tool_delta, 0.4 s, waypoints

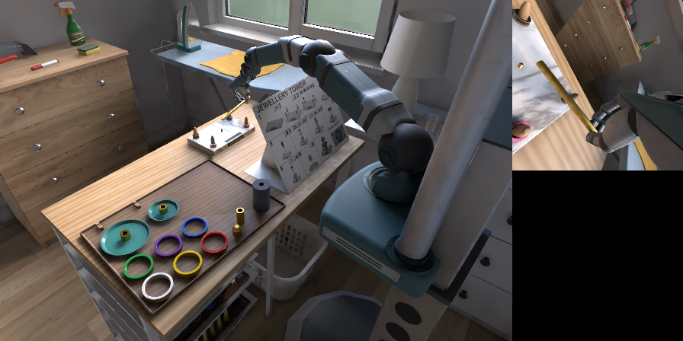R -53 619 1286, 26 94 21, -83 11 55, 6, tips 15 37 124, 24 58 125, 6 58 124. Base. Camera 1534, 0 61 79, 100 0 0

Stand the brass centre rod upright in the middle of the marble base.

R500506461497497496494t500516494i498490496m500493498 B500500500
